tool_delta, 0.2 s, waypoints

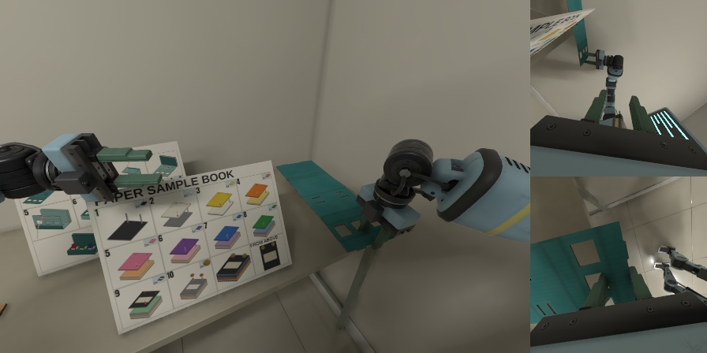R 253 367 339, -3 100 8, 34 9 -94, 37. L -199 157 297, 100 0 4, 0 -99 -17, 40. Base. Head -3 30. Camera 503, 0 51 86, 100 0 0

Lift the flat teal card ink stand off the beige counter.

R490508441504501504495 L500500500
